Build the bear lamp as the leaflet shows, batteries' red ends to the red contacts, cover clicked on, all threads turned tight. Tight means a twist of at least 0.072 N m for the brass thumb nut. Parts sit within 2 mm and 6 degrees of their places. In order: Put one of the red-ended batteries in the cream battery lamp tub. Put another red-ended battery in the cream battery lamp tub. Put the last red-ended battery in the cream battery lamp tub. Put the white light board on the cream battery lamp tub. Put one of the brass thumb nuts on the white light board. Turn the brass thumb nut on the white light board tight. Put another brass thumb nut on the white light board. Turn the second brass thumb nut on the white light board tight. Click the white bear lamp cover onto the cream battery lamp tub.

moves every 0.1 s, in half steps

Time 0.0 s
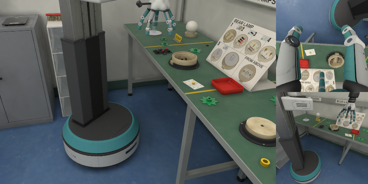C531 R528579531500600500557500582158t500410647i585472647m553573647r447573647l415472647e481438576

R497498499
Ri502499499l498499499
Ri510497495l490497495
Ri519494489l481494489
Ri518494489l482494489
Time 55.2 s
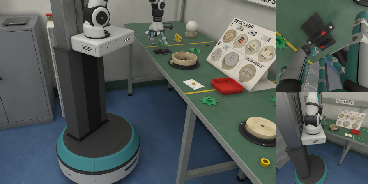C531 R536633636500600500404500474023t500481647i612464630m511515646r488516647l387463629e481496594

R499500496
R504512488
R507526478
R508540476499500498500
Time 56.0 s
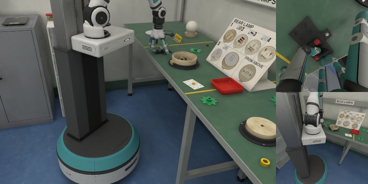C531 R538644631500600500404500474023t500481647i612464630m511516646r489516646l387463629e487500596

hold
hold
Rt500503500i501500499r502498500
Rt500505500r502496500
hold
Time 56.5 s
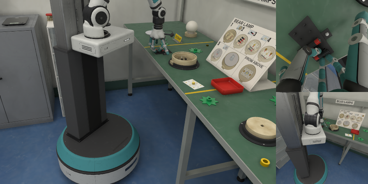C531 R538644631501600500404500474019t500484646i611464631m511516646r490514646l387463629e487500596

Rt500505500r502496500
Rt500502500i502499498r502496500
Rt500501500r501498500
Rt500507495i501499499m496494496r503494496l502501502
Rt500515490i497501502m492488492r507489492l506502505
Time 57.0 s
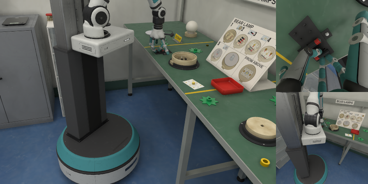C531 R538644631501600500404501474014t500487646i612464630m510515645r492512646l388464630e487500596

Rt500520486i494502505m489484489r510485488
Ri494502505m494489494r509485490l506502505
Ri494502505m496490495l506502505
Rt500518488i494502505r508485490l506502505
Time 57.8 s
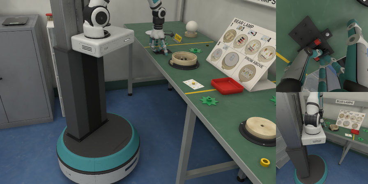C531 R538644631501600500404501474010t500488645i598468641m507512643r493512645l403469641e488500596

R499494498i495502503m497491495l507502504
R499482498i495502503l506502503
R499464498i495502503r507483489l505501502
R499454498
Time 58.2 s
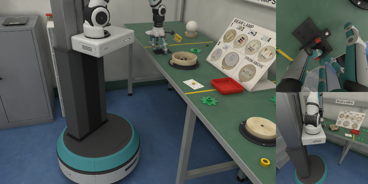C531 R538639631501600500404501474010t500488645i592471644m507512644r493512645l410471644e485498595

R497454499
R497466499
R499480498m498490496
hold
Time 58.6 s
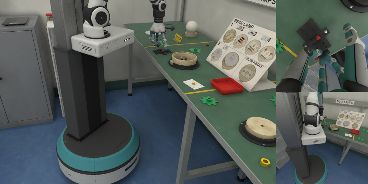C531 R538633631501600500404501474010t500488645i590471645m507512644r493512645l411471645e481495592

Rt499519488r506482489
hold
hold
R499480498
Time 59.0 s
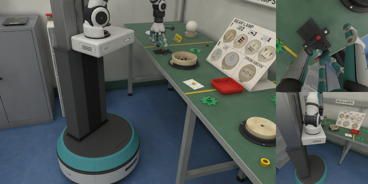C531 R538633631501600499404500474010t500488645i590471645m507512644r492511645l411471645e481495592

R501460497500506500500
R513450484502532499500
R529456468504562495500
R538474457510582490500
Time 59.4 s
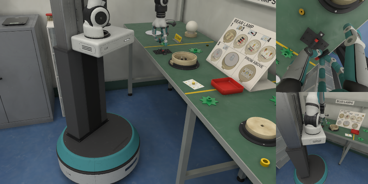C531 R543624627503600501400503505010t500488645i590471645m507512644r492511645l411471645e477492587

R541490453516592484500t499519487m499490495r505481488
R542498452519596482500
R542498452522594483500
R542498452525594483500
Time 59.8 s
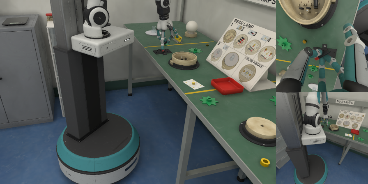C531 R553623617519598509428508569010t500488645i590471645m507511644r492511645l411471645e475491582

R542500452527594486500t499520487m500491496
R544498451526594492500t499520487
R546498450526596499500t499520486m501491496
R547498451523596506500t499520486
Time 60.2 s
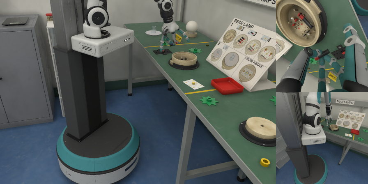C531 R563623606530595510490493599010t500488645i590471645m507512644r492511645l411471645e476491578

R547498451522596511500t499520486
R549498452522596514500t499520486
R548498450521596517500t499520487
R548498450521596517500t498520487m501491497
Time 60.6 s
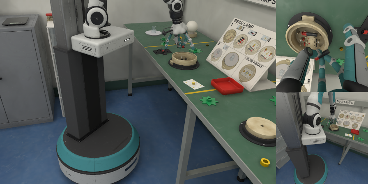C531 R573624596524597506558481579010t500488645i590471645m507512644r492511645l411471645e483493577

R548500450520594515500t498520486m502491497
R543512454518588512500t498520486
R538526460514578510500t498520486
R522534475508550504500t498520486r505481488
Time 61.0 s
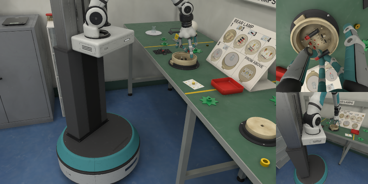C531 R583628587518598505594481528011t500488645i590471645m507512644r492511645l411471645e493498575

R508532490503520501500t498520486
R498520497502504499500t498520486
R499506498t498520486
R497500499500500500500t498520486m503492497
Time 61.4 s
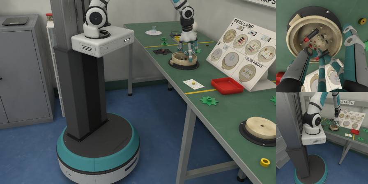C531 R583632586519598505595481524011t500488645i590471645m507512644r492511645l411471645e497501574

Rt498520486r505480487
Rt498520486
Rt498520486
Rt498520487m503492498
Rt498520486
Rt498520486
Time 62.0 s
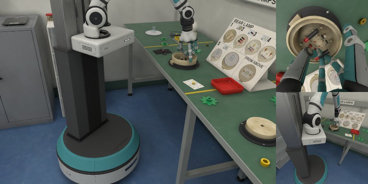C531 R583632586518598505595481524011t500488645i590471645m508512644r492511645l411471645e497501575

Rt498520486
Rt498520486
Rt498520486m504492498
Rt498520486
Rt498520486
Rt498520486
Rt498520486
R496508501t498520486
R496528501500498500500t498520486
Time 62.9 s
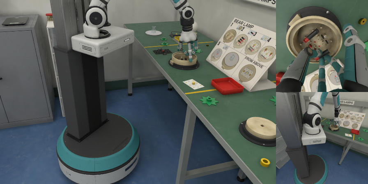C531 R583632586518598505595481524011t500488645i590471645m508512644r492511645l411471645e497501575

R496538501500496500500t498520486
R498534501t498520486m505493498
R497524499t498520486
R497518499t498520486
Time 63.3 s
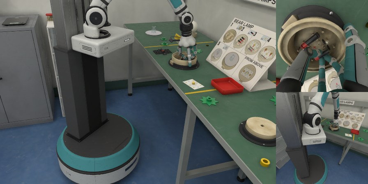C531 R583640586518598505595481526011t500488645i591471645m508512644r492511645l410470644e502504575

R497514499t498520486i499500500m505493499r505479487
Rt498520486
Rt498520486l503501502
Rt498520487i496500502
Rt498520487
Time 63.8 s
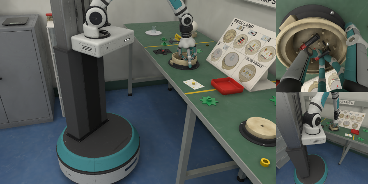C531 R583641586518598505595481526011t500488645i593471643m508512645r492511645l407470643e503505575

Rt499511494i498500501m502497499r504490494l502500501
Rt500500499i500501500m499500500r500499500l501500500
Rt500499500i500501500m500501500r499500500
Ri499500500m501501500r499500500l501500500
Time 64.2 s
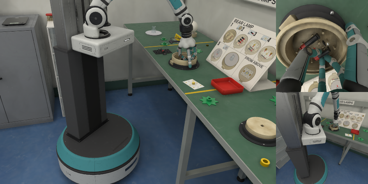C531 R583641587518598505595481526013t500486646i594471643m507513645r492513646l407470643e503505575

Rt500500499i499500500m502501500r499500499
hold
R497498499499500503500
R497492499498500508500i499500501m502501501r499500500l501500501
R500484500495500518500m503501501
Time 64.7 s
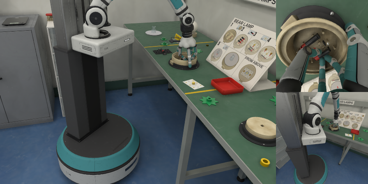C531 R583641586514599504596486526015t500486645i593471643m508514645r491514645l407470643e503505575

R501478502492500527500i500500501r499499500
R501482502492500524500
R500490500496500512500t500499500i503499499l497499499
Rt500498501i505498497m499500500r500501500l494498497
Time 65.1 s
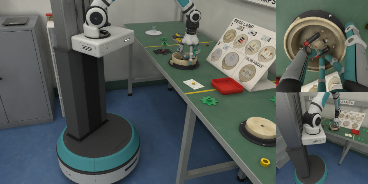C531 R583638587500600500596500526016t500485645i595471643m511514645r491513645l406470643e506508577

Ri507497495m500500501r500501501l492497495
Rt500497501i510496493r499501501l489496492
R497498499t500501501i516494488m500500501r500499501l485495488
Rt500503501m498497501r502497501
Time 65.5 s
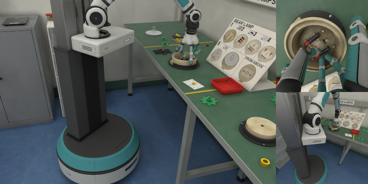C531 R583638587500600500596500526018t500484646i608465634m510514646r490513646l393465633e506508576

hold
Rt500505500m497496500r503496500
Rt500505500m497495500r503495500
Rt500505500m497496500r503495500
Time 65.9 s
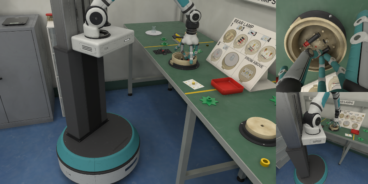C531 R583638587500600500596500526007t500490647i613464629m508510647r493509647l388464629e506508576

Rt500505500m496496500r504495500
Rt500505500m495495501r501500499
Rm495494501
Rt500505496i499500501m495494495r506493495l500500501
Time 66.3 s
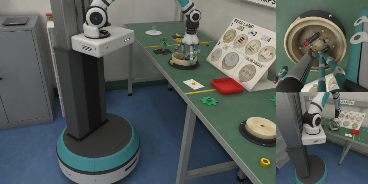C531 R583638587501600500596499526002t500495647i613464629m506508651r493508647l388464629e506508576

R497502499i497501502r506493496l501500501
R496506498t500503497i497501503l503501503
R494512499t500500499i496501504m497497496r504497498l506502505
R494516499i494502505r504497498l506502505
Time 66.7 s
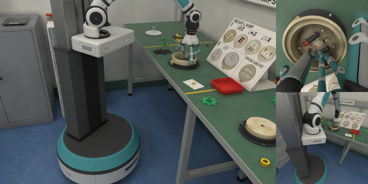C531 R583639587501600500596499526000t500495645i609465632m507508647r494507647l391465632e507508577

R493520500t500503499i497501503m495495496r505495497l505502504
R493520500
R493518500l501500501
R494520499i501499499l499500500
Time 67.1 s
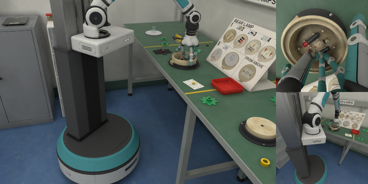C531 R583640587501600500596499526000t500497644i607465634m507508648r494508648l394466635e507509577

Ri502499498
hold
Rl498499498
Ri499500500
hold
R494514499t500499500m496496497r504495497l496499497
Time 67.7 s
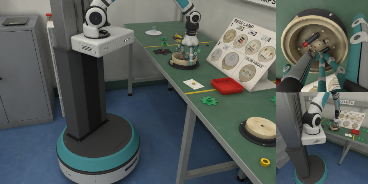C531 R583640587501600500596499526000t500497644i607465634m507508648r494508648l394465635e507509577

R494504499t500493501i502500498m499500498r500500498
R493494500t500486502i504499497m503506499r496506499
R493488500t500485502i504499497m505507499r495508499l496499496
R497476499i503499498m504506500r495507500l497499497
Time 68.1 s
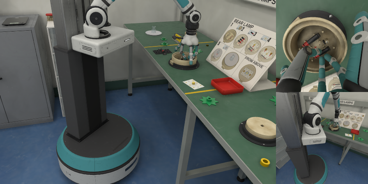C531 R583639587500600500596500526017t500483646i611464630m510513646r491513646l389464631e507508577

R499462498i502499498
R491446508
R479428522501502497500
R459432547504502485500
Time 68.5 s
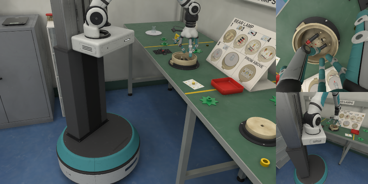C531 R580626590503600501597497525023t500480646i612463629m511515647r488516647l387464629e500503577

R439460573508500466500
R423488589511500463500
R420498593510500476500
R425500592504500499500
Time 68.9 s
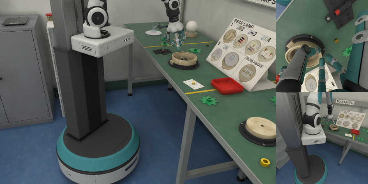C531 R565623609523597507594476524023t500480646i613463629m511515647r488516647l387464629e482493580

R427500596495498525500
R435510590490498536500
R444528577490498531500
R460538551492498520500
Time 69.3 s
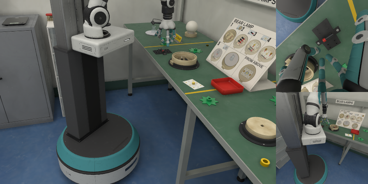C531 R552628627503600500596497526023t500480646i613463629m511515647r488516647l387464629e483495588

R480538523
R493528504
R496514498
R499504498
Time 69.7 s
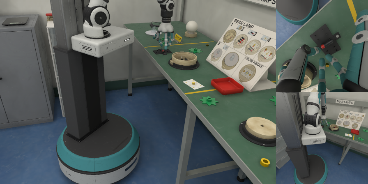C531 R550633628501600499596500527023t500480646i613463629m511515647r488516647l387464629e487498592

R499500498501500502500
hold
hold
hold
R493512512
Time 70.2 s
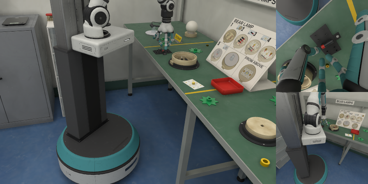C531 R550633628500600500596500527023t500480646i613463629m511515647r488516647l387464629e487498592

R491526523
R492542527502502499500
R491548523
R492540513
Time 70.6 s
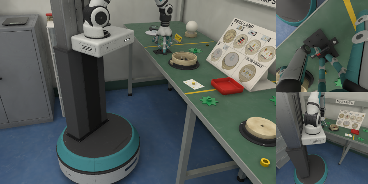C531 R549641634500600500597500526023t500480646i613463629m511515647r488516647l387464629e491502597

R498524504
R499510498
hold
hold
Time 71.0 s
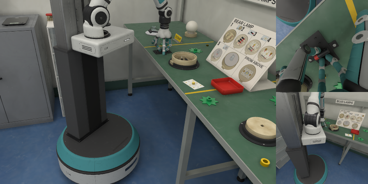C531 R549644634500600501597499526023t500480646i613463629m511515646r488515646l387464629e493503598

Rt500503500r502498500
Rt500504500r503497500
Rt500504500
Rt500504500r503496500
Rt500499500r503496500
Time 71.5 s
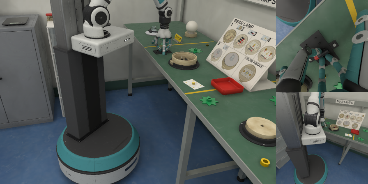C531 R549644634500600501597499526018t500484646i613463629m511515646r491513646l387464629e493503598

Rt500500499m499500500r500499500
Rt500508495i498501503m495494496r503495496l502500502
Rt500516491i495502504m491488493r507491493l506502505
Rt500520488i494502505m490486491r509487490
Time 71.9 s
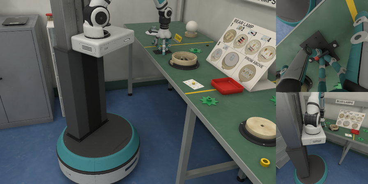C531 R549644634500600500597499526011t500486645i610464632m507511644r493511645l391465632e493504598

Ri494502505m494489493r508486490l506502505
Ri494502505m495490494l506502505
Ri494502505l506502505
Ri494502504r507485490l506502504
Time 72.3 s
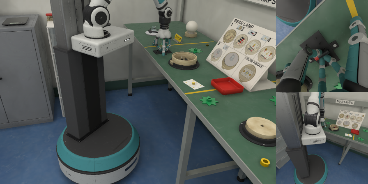C531 R549644634500600500597500526010t500487645i603467637m507511644r493511645l397467638e493504598

Ri494502504m496490494l506502504
Ri494502504l506502504
R499498498i493502504l507502504
R499494498i493502504
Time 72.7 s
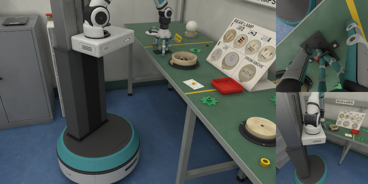C531 R549644634500600500597500526010t500487645i595469642m507511644r493511645l405469643e493504598

R499482498i494502503
R499462498i495502503r506484490l503501501
R503434493
R509408482501500497500m497490494l503501501
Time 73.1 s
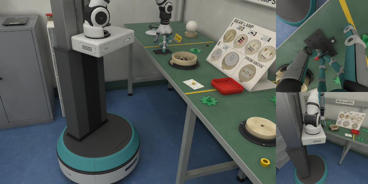C531 R549634633501600501597499526010t500487645i590471645m507511644r493511645l409471644e489500595

R522412454505500487500
R540442417513500472500
R555474392514502467500
R561492386507502468500
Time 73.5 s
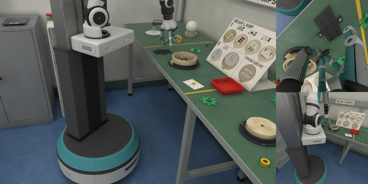C531 R559623616520598509595479524010t500487645i589471645m507511644r493511645l410471645e479492583

R563498387498502487500t499518489r505483490
R568498386488500515500
R567508392486500533500
R561522401488500535500
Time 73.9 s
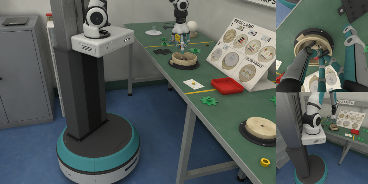C531 R573624592508600503596491525010t500487645i589471645m507511644r492510645l410471645e488495577

R543534425492500524500t499518488m498490495
R520538462495500511500
R502530489t499519487m499490495
R497514499
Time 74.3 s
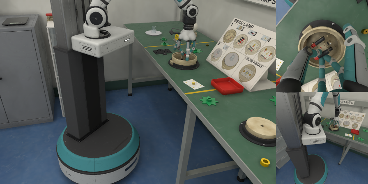C531 R577632585500600500597500526010t500487645i589471645m507511644r492510645l410471645e500502575

hold
hold
hold
Rt499519487m500490496r505483489
Rt499519487
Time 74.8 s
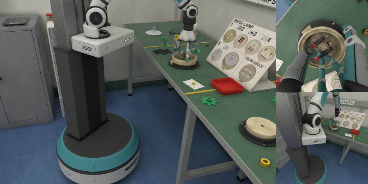C531 R577632585500600500597500525010t500487645i589471645m507511644r492510645l410471645e500503575

R497498499t499519487m500491496
Rt499519487
R497510499500498500500t499519487
R498528501501496502500t499519487
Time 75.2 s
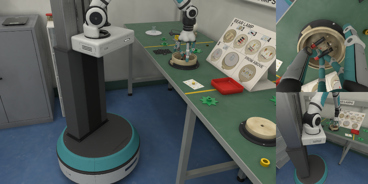C531 R577634585500600500596500526010t500487645i589471645m507511644r492510645l410471645e500503575

R498538501t498519487m501491496
R497534499t498519486r504482489
R497524499t498519486
R496518501t498519486
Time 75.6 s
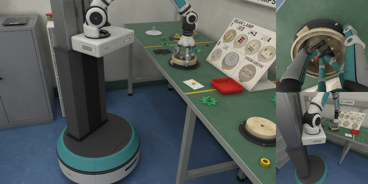C531 R577641585499600500596501527010t500487645i589471645m507511644r492510645l410471645e505506576

R497512499t498519487
Rt498519487
R497500499t498518488m502491497
Rt498519488
Rt498519488
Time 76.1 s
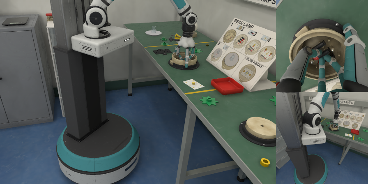C531 R577642585500600500596500527010t500487645i589471645m507511644r492510645l410471645e505507576

Rt499510494m501496498r503491495
Rt500500499m499500500r501500500
R497496499t500499500m500501500r500501500
R496490501m501501500r499501500
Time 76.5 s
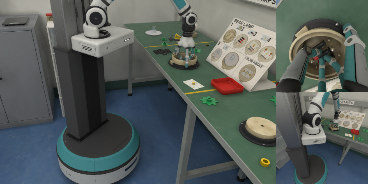C531 R577642585500600500596500527012t500485645i589471645m507511644r492511645l410471645e505507576

R494484499
R494478499
R496482498
R497492499t500499500i511497494m501501501r499502500l490497494
